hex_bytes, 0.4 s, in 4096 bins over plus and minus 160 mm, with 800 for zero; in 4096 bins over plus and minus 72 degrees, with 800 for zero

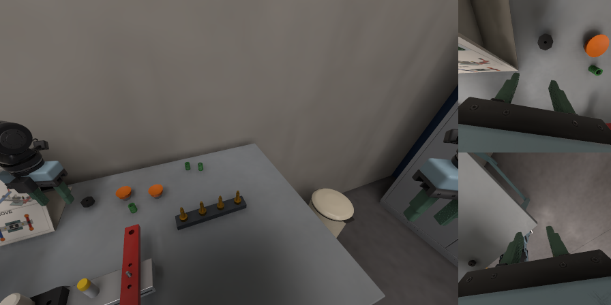R 384 317 212, 0 100 1, 99 0 -15, 45. L -487 425 336, 0 100 -2, 100 0 9, 58. Base. Camera 536, 0 61 79, 100 0 0

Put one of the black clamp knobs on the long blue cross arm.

800800800800800800985ABC86FA6280780684C79E800800800
